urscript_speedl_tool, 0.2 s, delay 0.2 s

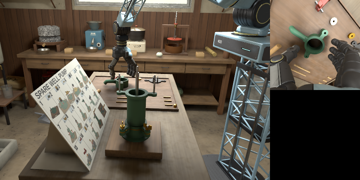R -71 426 1310, 1 100 0, 84 -1 54, 101, tips 0 -64 176, 30 61 178, 0 61 178, -30 61 178. Base. Camera 1392, 1 37 93, 100 -2 0

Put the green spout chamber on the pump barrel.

speedl(in_tool([-0.006, -0.002, 0.089, 0.00, 0.00, 0.05]), a=5)
rq_move(84)
set_thumb([0.000, 0.000, 0.000])
set_index([0.000, 0.000, 0.000])
set_middle([0.000, 0.000, 0.000])
set_ring([0.000, 0.000, 0.000])
set_base([0.000, 0.000, 0.00])
